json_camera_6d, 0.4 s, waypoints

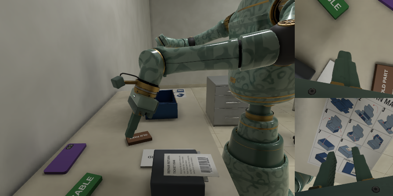R 104 -153 1146, 7 95 31, -46 -24 86, 28. L -50 99 496, -34 92 17, -27 -27 92, 0. Base. Camera 349, -7 -95 -30
{"right": {"position": [0.104, -0.153, 1.146], "rotation": [-0.886, 0.201, -0.418, -0.458, -0.243, 0.855], "gripper": 0.028}, "left": {"position": [-0.050, 0.099, 0.496], "rotation": [-0.900, -0.272, -0.339, -0.266, -0.272, 0.925], "gripper": 0.000}, "base": [0.000, 0.000, 0.000]}

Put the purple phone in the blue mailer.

{"right": {"position": [0.103, -0.152, 1.146], "rotation": [-0.886, 0.203, -0.417, -0.458, -0.242, 0.855], "gripper": 0.028}, "left": {"position": [-0.051, 0.101, 0.496], "rotation": [-0.901, -0.271, -0.339, -0.266, -0.272, 0.925], "gripper": 0.000}, "base": [0.032, 0.022, -0.051]}
